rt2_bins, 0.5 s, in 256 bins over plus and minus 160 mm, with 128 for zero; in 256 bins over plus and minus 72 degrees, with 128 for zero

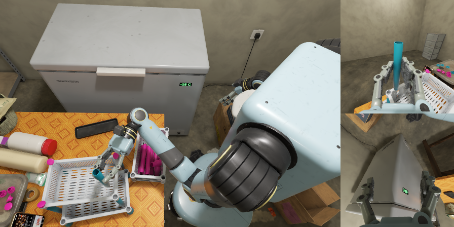R 277 -278 136, 47 -2 -88, -18 98 -11, 104. L 314 437 332, -34 94 -4, 94 34 -2, 18. Camera 78 424 972, 33 -41 -85, -72 -70 5

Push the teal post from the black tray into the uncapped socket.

0 128 128 128 128 128 128 0 108 133 112 128 129 128 254
